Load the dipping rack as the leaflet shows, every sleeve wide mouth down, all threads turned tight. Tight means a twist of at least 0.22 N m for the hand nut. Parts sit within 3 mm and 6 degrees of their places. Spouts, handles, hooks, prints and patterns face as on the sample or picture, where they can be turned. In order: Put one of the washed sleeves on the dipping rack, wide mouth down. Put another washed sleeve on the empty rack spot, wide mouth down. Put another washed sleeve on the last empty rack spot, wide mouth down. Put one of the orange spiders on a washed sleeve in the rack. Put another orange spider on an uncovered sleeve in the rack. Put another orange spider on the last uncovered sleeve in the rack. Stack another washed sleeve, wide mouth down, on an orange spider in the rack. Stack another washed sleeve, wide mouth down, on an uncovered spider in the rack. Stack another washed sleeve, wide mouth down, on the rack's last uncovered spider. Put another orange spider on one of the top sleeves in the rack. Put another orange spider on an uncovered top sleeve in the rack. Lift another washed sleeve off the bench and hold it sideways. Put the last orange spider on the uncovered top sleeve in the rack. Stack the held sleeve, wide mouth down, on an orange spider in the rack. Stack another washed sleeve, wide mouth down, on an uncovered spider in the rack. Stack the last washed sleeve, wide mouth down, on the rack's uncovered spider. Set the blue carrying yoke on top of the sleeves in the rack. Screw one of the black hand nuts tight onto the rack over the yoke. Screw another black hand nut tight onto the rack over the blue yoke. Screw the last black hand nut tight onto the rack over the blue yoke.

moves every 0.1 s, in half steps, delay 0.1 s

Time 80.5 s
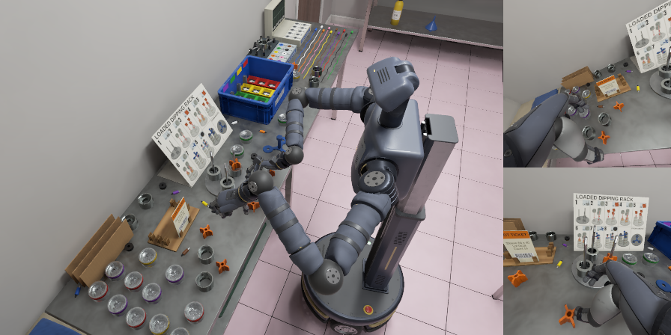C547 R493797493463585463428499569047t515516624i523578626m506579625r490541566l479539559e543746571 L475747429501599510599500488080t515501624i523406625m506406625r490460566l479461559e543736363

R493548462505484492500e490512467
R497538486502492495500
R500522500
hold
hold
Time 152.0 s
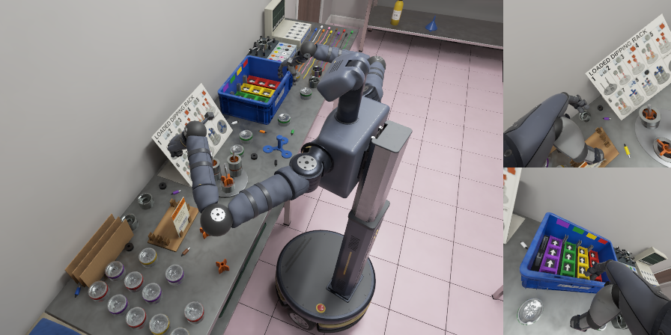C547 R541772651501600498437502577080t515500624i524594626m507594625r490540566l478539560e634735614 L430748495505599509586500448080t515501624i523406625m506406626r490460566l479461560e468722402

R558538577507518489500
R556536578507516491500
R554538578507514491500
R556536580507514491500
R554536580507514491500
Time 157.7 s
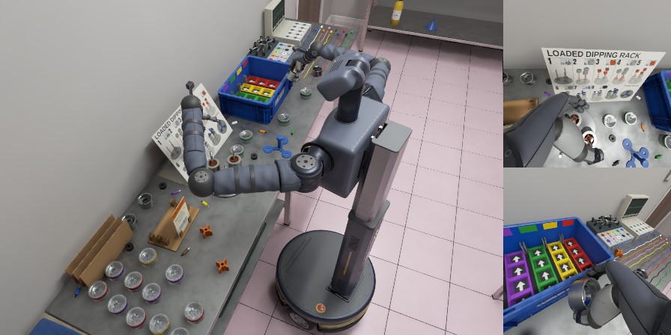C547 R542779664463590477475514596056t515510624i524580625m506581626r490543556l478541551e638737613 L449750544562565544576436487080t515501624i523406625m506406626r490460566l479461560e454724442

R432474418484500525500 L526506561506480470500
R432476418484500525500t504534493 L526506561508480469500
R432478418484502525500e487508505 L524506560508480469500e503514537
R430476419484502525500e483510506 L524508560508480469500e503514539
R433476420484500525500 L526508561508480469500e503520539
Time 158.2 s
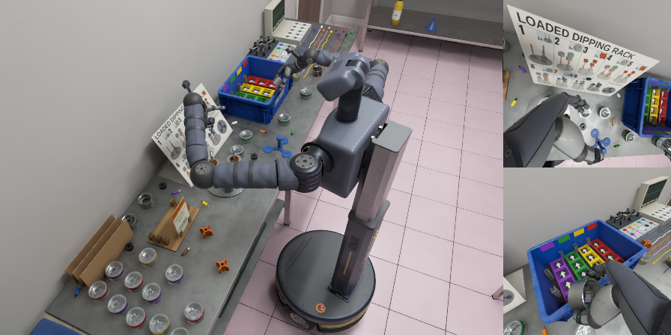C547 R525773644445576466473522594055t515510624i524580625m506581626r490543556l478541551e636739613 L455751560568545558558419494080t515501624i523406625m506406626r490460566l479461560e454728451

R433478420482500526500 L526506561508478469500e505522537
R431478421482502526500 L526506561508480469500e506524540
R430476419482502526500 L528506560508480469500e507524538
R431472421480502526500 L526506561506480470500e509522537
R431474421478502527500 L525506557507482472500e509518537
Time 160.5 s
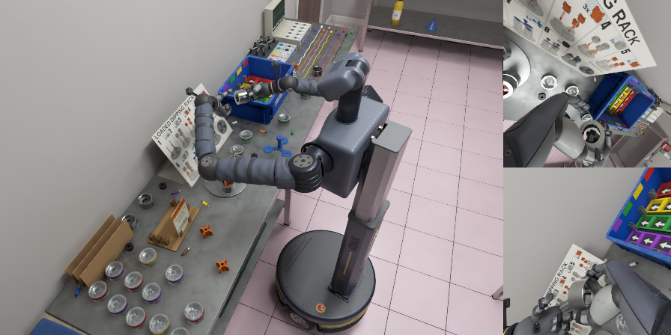C547 R480755594415511449457541581056t515510625i523580625m506581626r490543556l478541551e606768609 L466753586559508580519402496080t515501624i523406625m506406626r490460566l479461560e457738468

L535506515t500496500i500504500m500504500
L545508520501498497500t500492501i500503501m500503500l500500499
L545506518t500497500i500502500
R502498499 L535506515t500493501i500503500m500503500
L525502510t500486500i500507500m500507499r500500497l500499498
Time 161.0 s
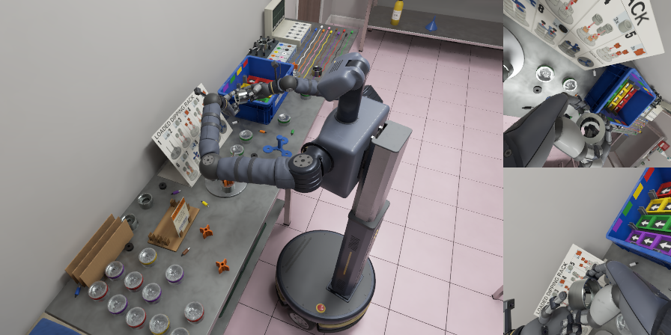C547 R480755594415511449457541581056t515510625i523580625m506581626r490543556l478541551e606768609 L476755591558507581518402495071t515495625i523409626m506409626r490460566l479461559e458739471

L515500505t500502500i501500500m500501500r500499500l500500501
Li500498500m500498500r500500501l500500501
Lt500509499m500496500r500500502
Lt500499499i500502499m500505500
Lt500490500i500510500m500512500
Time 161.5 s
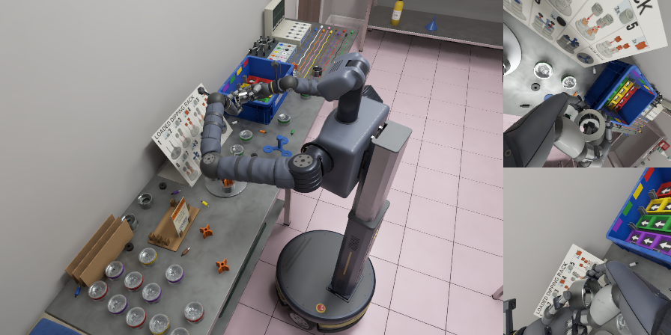C547 R480755594415511449457541581056t515510625i523580625m506581626r490543556l478541551e606768609 L478755592558507581517402495072t515497624i523411626m506410625r490460566l479461560e458739472

Lt500488500i500511500m500512500
Lt500498500i500501500m500500499
Lt501487500i500503500m500504499r500500498l500500498
Lt501475497i499509499m500510498r500500497l501500497
Rt503533493 Lt502469495i499514499m500515497r500500497
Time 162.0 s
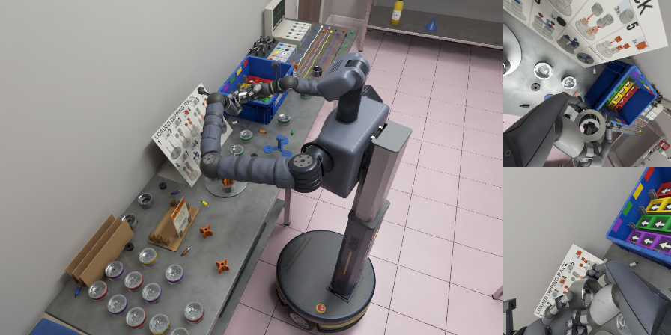C547 R480755594415511449457541581056t516510625i523580625m506581626r490543556l478541551e606768609 L478755592558507581517402495058t515490625i524416626m506416625r490460565l478461558e458739472

Lr500500497l501499497
Lt502468493i499518498m500518496r500500497
Lr500500497l500500498
Lr500500497l500500498
Rt502525496i499487498m500487497 Lt503468493l500500498
Rt501509500i499495500m500495500 Lm499518496r500499497l500499498
Rt500499500i500501500m500501500
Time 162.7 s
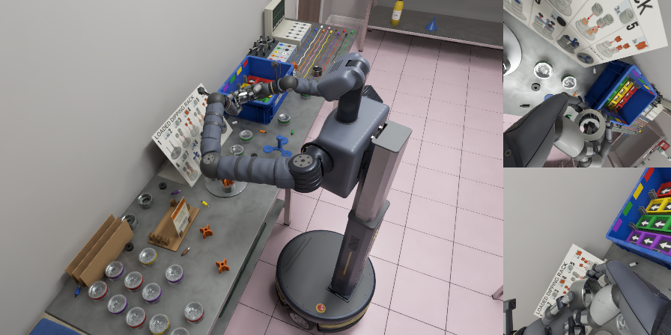C547 R480755594415511449457541581056t515510624i523581625m506581626r490543556l478541551e606768609 L478755592558507581517402495056t515488625i524417626m507417625r490460559l479460553e458739472

Rt500498500i500502500m500502500
Rt501497500i500503500m500503500 Lr499499499l500499499
R502500499t501496500i500504500m500503500
Rt500490500i500511500m500511499r500500503l500500503
Rr500499503l500499503 Lr500498499
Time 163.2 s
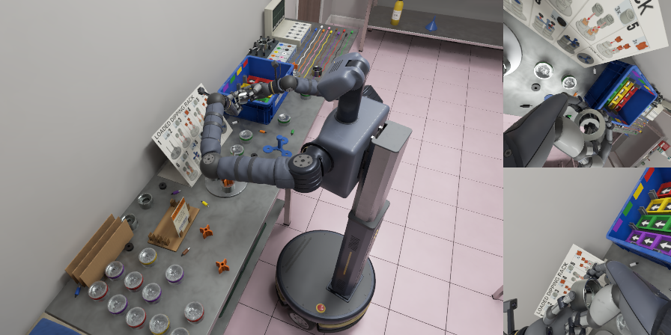C547 R480755594415511449457541581066t516505625i523586626m506586626r490543556l478541551e606768609 L478755592558507581518402496056t515488625i524417626m506417625r490459557l478459551e458739472

Rt500495500m500506500r500498507l501498506
Rm500501500r500499504
Rt500501500r500500504l500500503
Rr500500502l500500502
Rr500500502
R502500499r500500502
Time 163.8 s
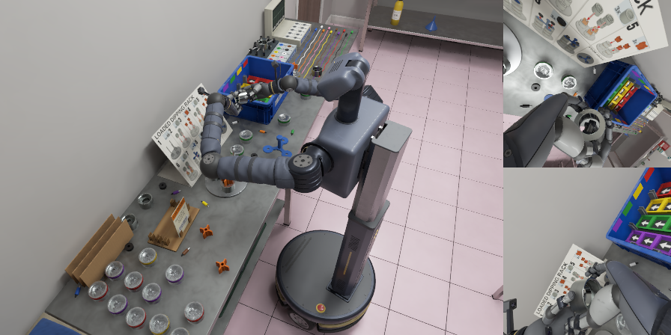C547 R480755594415511449457541581080t515499625i523594626m506594625r490541564l478540558e606768609 L478755592558507581517402495056t515488625i524417626m506417625r490457556l478459551e458739472

Rl501500501
Rr500499501
R506500500r500499501l500500501 L499498498
R527502509 L487496492501504504500
R545506520502500499500 L474494486503508509500
R549502523512494491500 L472492480506516517500
R544500520522488484500 L477494477509522524500
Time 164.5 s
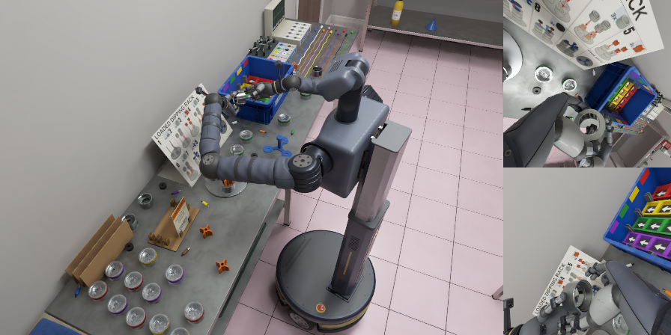C547 R485756597415512449457541581080t515499625i523594626m506594625r490540566l478539560e613766610 L475755590560508579520402494056t515488625i524417626m506417625r490457556l478459551e458739471

R537494521527486480500e532432525 L481496471509524526500
R535494521529486479500 L480496463509526526500t504469493i497518497
R536492523529484479500 L482496456510526528500
R536490523528484477500 L486498450510524528500
R536486523528486477500 L489500445510524528500
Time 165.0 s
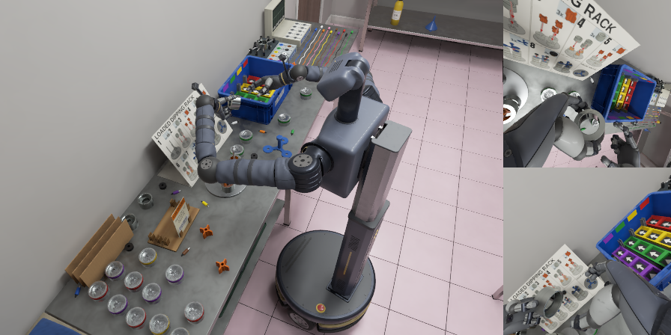C547 R497756603427541445453528584080t515499625i523594626m506594625r490540566l478539560e623748615 L469755580575519564542412477056t516488624i523417625m505417625r490457556l478459551e456739463

R536486523529486479500 L487500441511526526500
R535486526529486479500 L488500436511526526500e494498447
R535486526530484477500 L491502433510524528500e494494443
R535486526530484477500 L492502431510524528500e497498439
R535486528529486479500 L493504428510526528500e501502438
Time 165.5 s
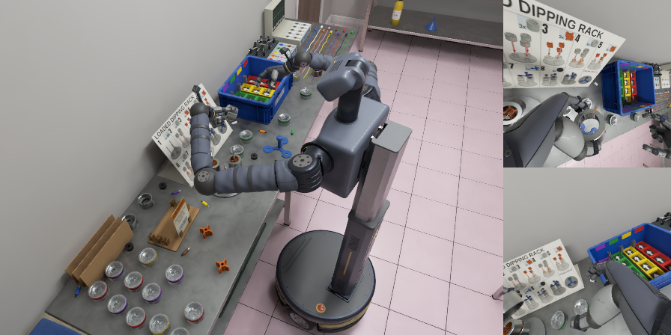C547 R507754610444566450447517583080t515499625i523594626m506594625r490540566l478539560e625742616 L467756564580532550554426460056t516488624i523417625m505417625r490457556l478459551e455739452

R535484528529486479500 L493504426510526528500t501469494i499518498
R537484525528486477500 L493504426511524526500
R537486525528486477500 L494504425511524526500
R535488526529486479500 L495504427510524528500
R535488526529484479500 L496504429510524528500
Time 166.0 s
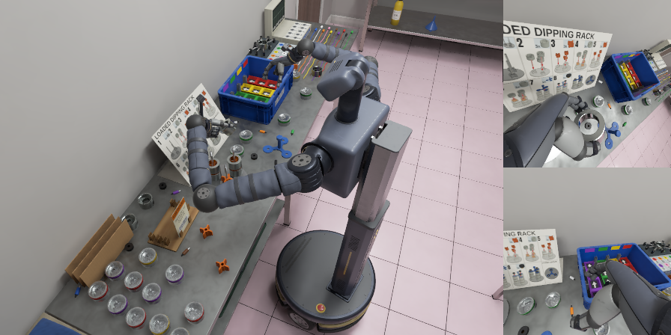C547 R517751617466587465438508578080t515499625i523594626m506594625r490540566l478539560e625736617 L465758544580549535559446440056t514488624i523417625m505417625r490457556l478459551e456740434

R535486526529486479500 L496506431510524528500
R534488524529486479500 L498508435512524528500
R533490520527486480500 L498508437512524528500
R527492516522490484500 L499510443510524528500
R519494512515492488500 L498510448510524528500
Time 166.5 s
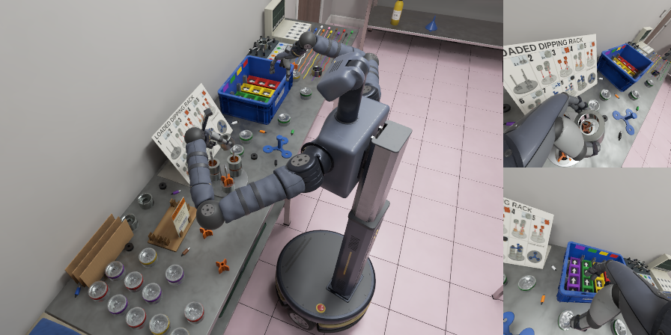C547 R528748626489599488428500570080t515499625i523594626m506594625r490540566l478539560e625733618 L463761524569568524555472421056t514489624i523417625m505417625r490457556l478459551e462739415

R511498507508496493500 L499512456510524528500
L499512462510524528500
L502514471510524528500
L503518478509522526500
L502538487507518521500e510498481
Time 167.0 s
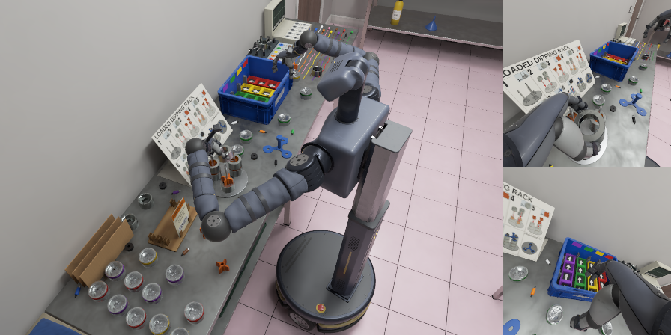C547 R530747627493600493427500568080t515499625i523594626m506594625r490540566l478539560e625732618 L463766514555581518542491410056t514489625i523418625m505417625r490457556l478459551e466738407

L501562496505512515500
L502584499t504467493i499516498m501516497
L502594499
L502582499
L500556500
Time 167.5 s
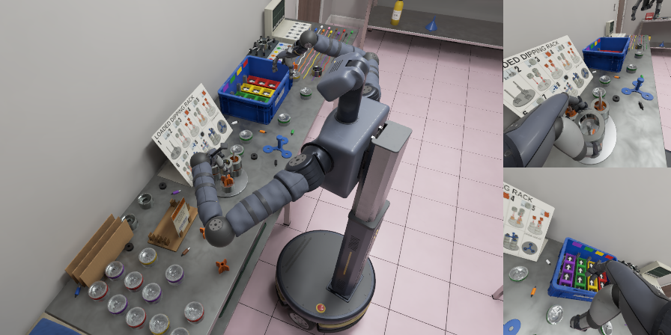C547 R530748627493600493427500568080t515499625i523594626m506594625r490540566l478539560e625732618 L463787512547587516534499406056t514489625i523418625m506417625r490457556l478459551e468743405

L500526500
L501508497501500502500
hold
L500496500
hold
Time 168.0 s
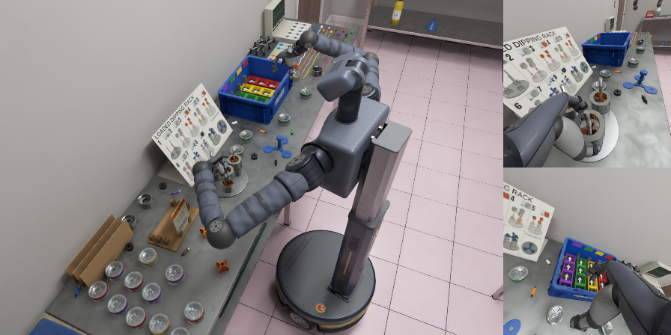C547 R530747627493600493427500568080t515499625i523594626m506594625r490540566l478539560e625732618 L463792512547587517534500406056t514489625i523418625m506417625r490457556l478459551e469744404

L498504501499500503500
L499512503498500507500
L501520502
L500524500499500503500
L500524500
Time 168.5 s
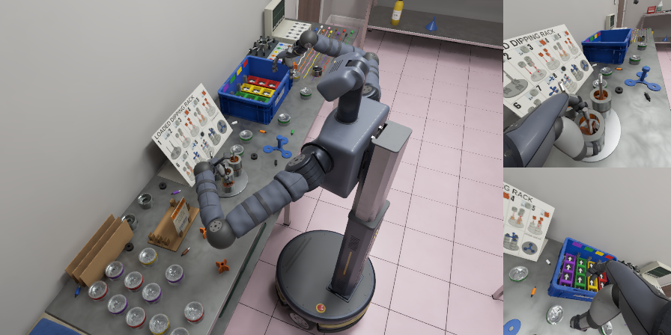C547 R530748627493600493427500568080t515499625i523594626m506594625r490540566l478539560e625732618 L463796513544588516534500406056t514489625i523418625m506417625r490457556l478459551e469745405

L500520500
L502516499
L502512499
hold
hold
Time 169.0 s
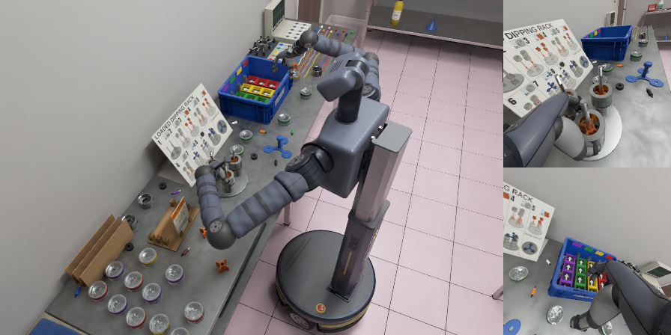C547 R530747627493600493427500568080t515499625i523594626m506594625r490540566l478539560e625732618 L463801513544589516534500406056t515489625i523418625m506417625r490457556l478459551e469747406

hold
L500498500
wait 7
Lt503469494
L500502500t501485499i499508500m500508499
Lt500501500i500499500m500500501
L501504497t500501500i500498500m500498500
Lt500502500i500497500m500497500
Lt500503500i500497500m500496500
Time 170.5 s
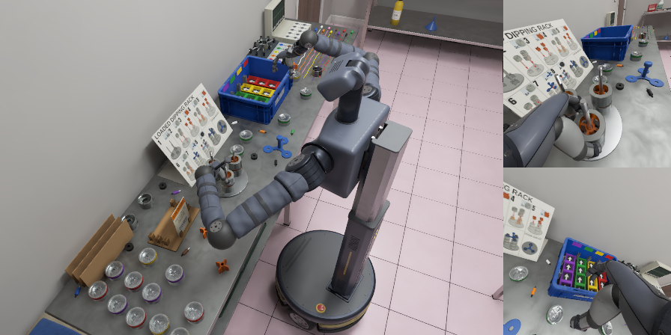C547 R530748627493600493427500568080t515499625i523594626m506594625r490540566l478539560e625732618 L463801512544589516534500406062t515491625i524415625m506415626r490457556l478459551e469747406

L500500500t500509500i500492500m500492500r500502502l500501502
Lr500503504l501503503
Lt500504500i500497500m500497500r500502506l501502505
Lm500500499r500501504
Lm500500499l500500502
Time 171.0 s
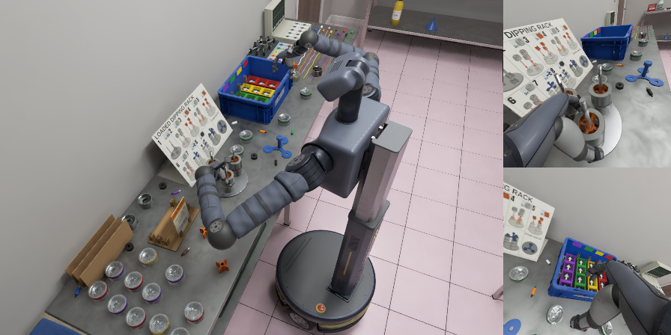C547 R530747627493600493427500568080t515499625i523594626m506594625r490540566l478539560e625732618 L463801512544589515534499406076t515499625i524408626m506408626r490460561l479461555e469747406

Lr500500502l500500502
Lr500500502
Lr500500502
Lm500498500r500500502l501500502
L500498500r500500502
Ll500500501
L496482499500498500500
L490460495
L475442484497490503500
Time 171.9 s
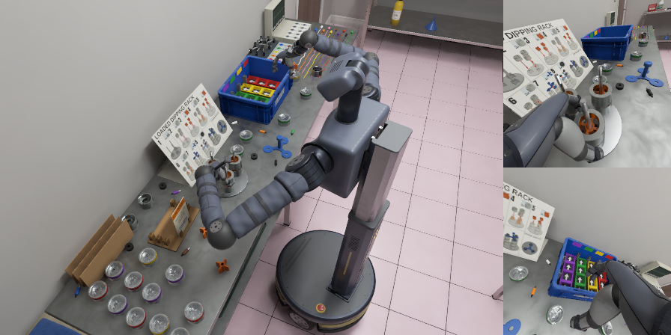C547 R530747627493600493427500568080t515499625i523594626m506594625r490540566l478539560e625732618 L462800512544589516535500406076t515499625i524408626m506408625r490460566l479461559e469747405

L454434468493476509500m500501500
L436440453491470512500
L424454442491470510500
L420466437491472510500
L418470438491472510500t500501500m500501500
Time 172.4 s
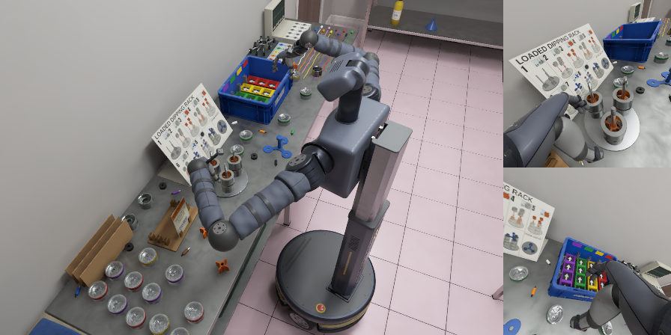C547 R530747627493600493427500568080t515499625i523594626m506594625r490540566l478539560e625732618 L449785503534592518553497415076t515499625i524408626m506408625r490460566l478461559e472737398

L432472448493476509500t500492500i500508500m500509500
L450476463494482506500t500489500i500511500m500512500
L471484479497490503500i500511500m500511500
L488494491499496503500t500492500i500504500m500505500
Lt500497500i500503500m500502500
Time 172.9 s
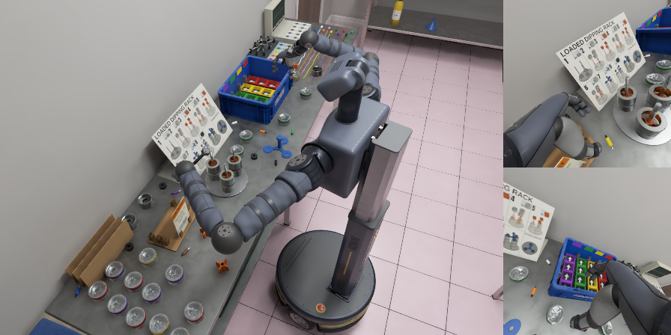C547 R530747627493600493427500568080t515499625i523594626m506594625r490540566l478539560e625732618 L432778491524595518568497427056t515490625i523419626m506419625r490460566l478461559e475733393

Lt500497500
Li500503500m500502500
Lt500493499i500505499m500505499r500500498l501499498
Lt500499500i500500499m500500501r500500501l501500500
L501502502i500498500m500498500r500500501
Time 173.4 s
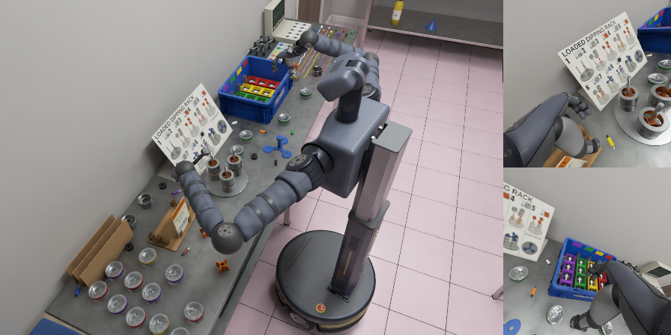C547 R530747627493600493427500568080t515499625i523594626m506594625r490540566l478539560e625732618 L432778491523595518568497427043t515482624i523425625m506424625r490460565l479461558e475732393

Ll500500501
Lm500499500
L500500500
hold
B498500500
B489500500
B476500500
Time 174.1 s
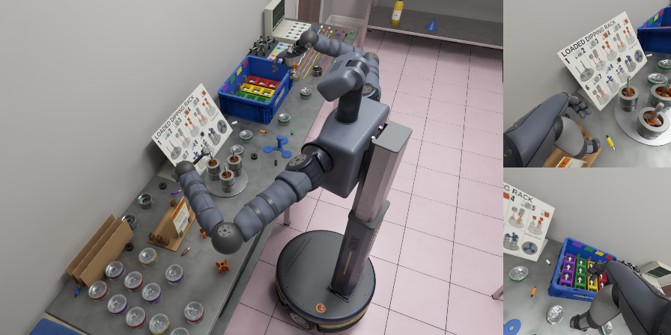C547 R530748627493600493427500568080t515499625i523594626m506594625r490540566l478539560e626732617 L432779491524595518568497427048t515484625i524421625m506421625r490460566l479461560e476733392

B468500500
B471500500
B484500500
hold
hold
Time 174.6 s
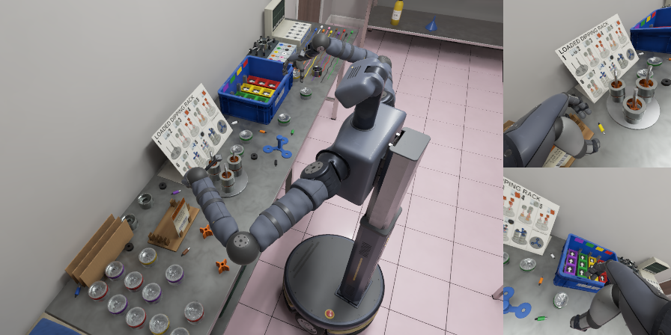C547 R542746618492599493427499568080t515499625i523594626m506594625r490540566l478539560e635732610 L444777482523596519568498427048t515484625i524421625m506421625r490460566l479461560e485733386

hold
hold
hold
hold
hold
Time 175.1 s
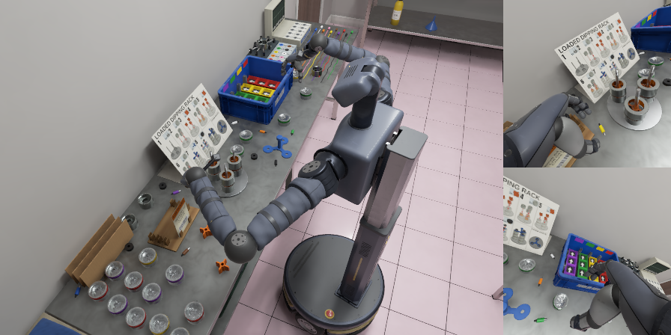C547 R540747619493600493427500568080t515499625i523594626m506594625r490540566l478539560e635732610 L442778483523595518568497427048t515484625i524421625m506421625r490460566l479461560e485733386

hold
hold
L505508477501506496500
L508516452501514491500
L505528430504518488500
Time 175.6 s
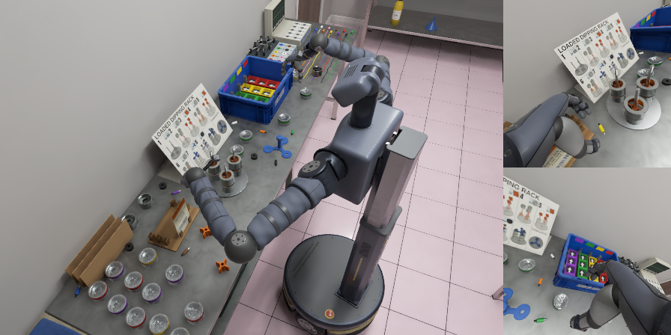C547 R540748619493600493427500568080t515499625i523594626m506594625r490540566l478539560e635732610 L442779482525595518567496426048t515484625i524421625m506421625r490460566l479461560e485732385

L500536417505520485500
L497548414508522487500
L493558422511520490500
L490570438514518493500
L491576458515514495500
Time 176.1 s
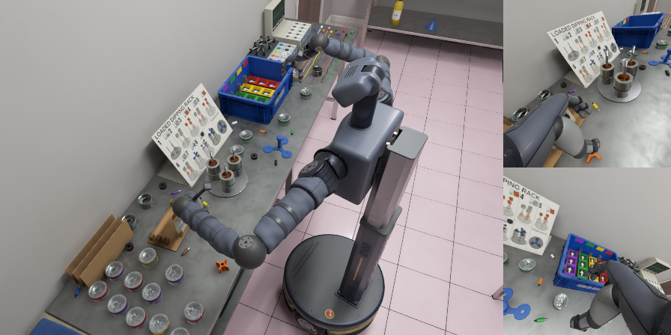C547 R540747619493600493427500568080t515499625i523594626m506594625r490540566l478539560e635732610 L443790461539590518552495415048t515484625i524421625m506421625r490460566l479461560e491728379

L494568479509510497500
L497550492504506499500
L502526499
hold
hold
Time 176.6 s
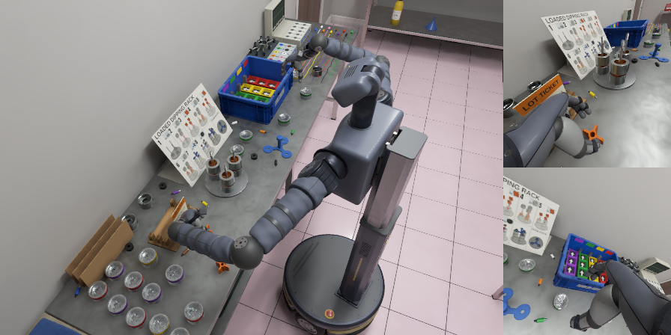C547 R540748619493600493427500568080t515499625i523594626m506594625r490540566l478539560e635732610 L442805456543588521545500411048t515484625i524421625m506421625r490460566l479461560e489733381

hold
hold
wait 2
L498498501
hold
L500500500
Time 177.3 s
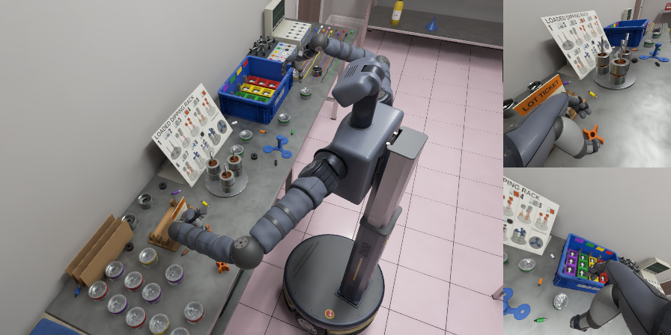C547 R540747619493600493427500568080t515499625i523594626m506594625r490540566l478539560e635732610 L442805456543588521545500411048t515484625i524421625m506421625r490460566l479461560e489733381

hold
hold
L502518499
L504538499502498499500t500495500i500504500m500505500
L504546499i500505500
L500544500i500501500m500501500
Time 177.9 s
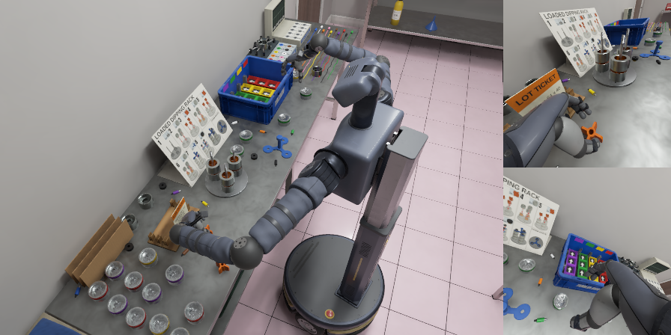C547 R540747619493600493427500568080t515499625i523594626m506594625r490540566l478539560e635732610 L442810456543587522546500411043t515482625i524424625m506424626r490460566l479461560e489735382

L500536500t500489498i500505499m500505499r500500498l500500499
L500526500t499500500i500502500m500501500r499500500l500501500
L500514500i500501500r500500501l500500501
Lr500500501l500500501
Lt500502500
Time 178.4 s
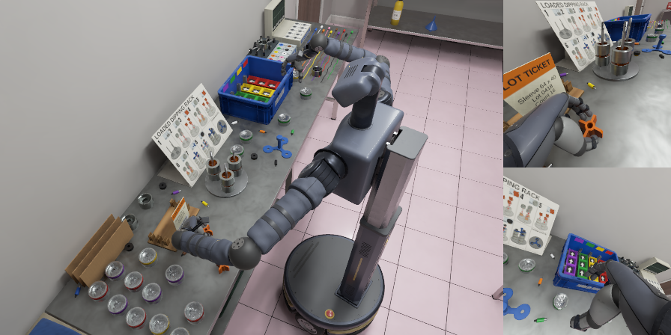C547 R540747619493600493427500568080t515499625i523594626m506594625r490540566l478539560e635732610 L442817456543587522546500411037t515479625i524427625m506427625r490460566l478461560e488739384

Lt500495500i500504500m500504500
Lt501487500i500511500m500512500
Li500511500m500512500
Lt500495499i500502500m500503499l501500499
Lt501486495i499505498m499505497r500500498l501500498
Lt502476490i498510496m499509495r500500497l501500497
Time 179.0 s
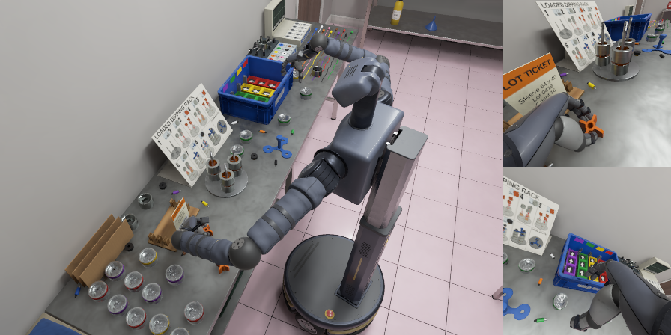C547 R540747619493600493427500568080t515499625i523594626m506594625r490540566l478539560e635732610 L442817455543587522546500411021t515471625i524434626m507435625r490460566l479461560e488739384

Lt503473489i498514495m499513494r500500497
Lt503474489i499514495m499514494r500500497l501500497
Lt503474490i499515496m499515494r500500497
Lr500500497l500500498
Li499514495r500500497l500500498
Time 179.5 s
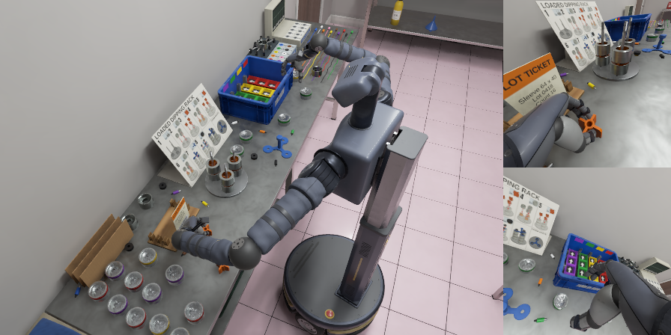C547 R540747619493600493427500568080t515499625i523594626m506594625r490540566l478539560e635732610 L442817456543587522546500411017t515468623i523436625m506435625r490460561l479461555e488739384

L502496499
L500474500t502475490r500499497l500499498
L501448504t502478492i499511497m500512495l500499498
L508430523t501483495i500508498m500510496
L516422543497498499500r500499499l500499499
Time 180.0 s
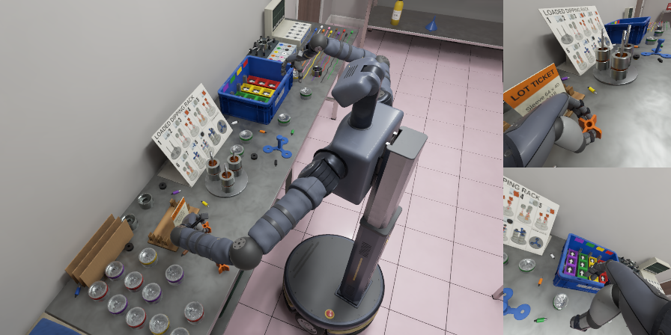C547 R540747619493600493427500568080t515499625i523594626m506594625r490540566l478539560e635732610 L442810456543588522546500411017t515468624i523436625m507435625r490460558l479460552e489736382

L521426565t501483494l500499499
L521436577499498498500t502481493r499499499l500499499
L520444586501498497500t502483494i499507498r499499499l500499499
L517444588r500499499
L515446590502498499500t502483494r500498499e473512531
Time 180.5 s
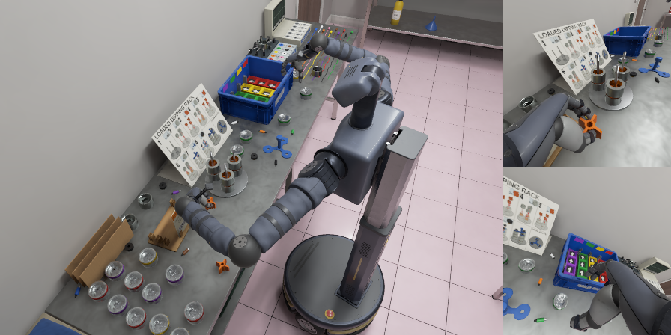C547 R540747619493600493427500568080t515499625i523594626m506594625r490540566l478539560e635732610 L448792475544587522547499412017t515468624i523436625m507435625r490458556l478458551e488734383

L512446591502498499500t502482494
L507446591504498499500
L505448592
L503450590504500499500
L499452592
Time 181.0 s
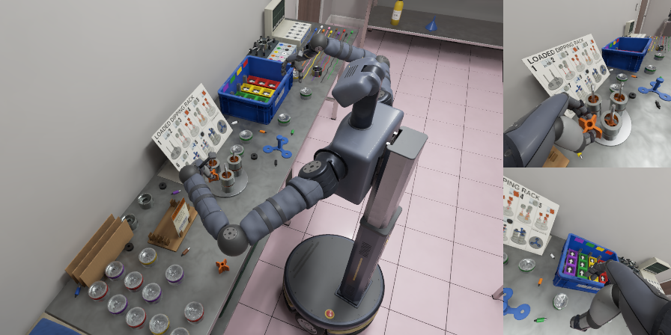C547 R540747619493600493427500568080t515499625i523594626m506594625r490540566l478539560e635732610 L450777500544586525548500412017t515468624i523436625m507435625r490457555l478458551e479738395

L497454592504500501500
L493456594506500500500
L489464593508500499500e470504581
L486478586508500499500e475500577
L489506557506500500500t502481493i500509497m499511495
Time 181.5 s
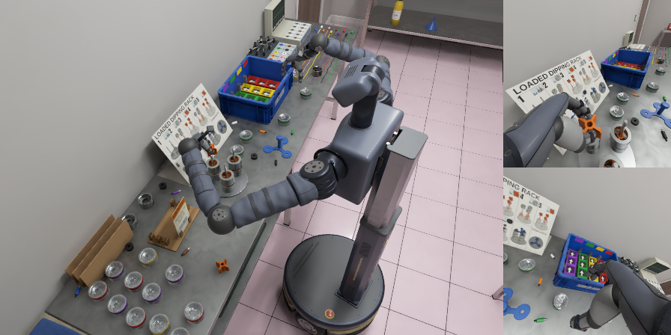C547 R540747619493600493427500568080t515499625i523594626m506594625r490540566l478539560e635732610 L448766525545585529548504412017t515468624i523436625m507435625r490457555l478458551e469741415

L494528525507500502500t502478492i499510496m499513494
L498524505t502480493i499509497m499512495
Lt502482494i499507498m498511496
L499500498
Li500508498
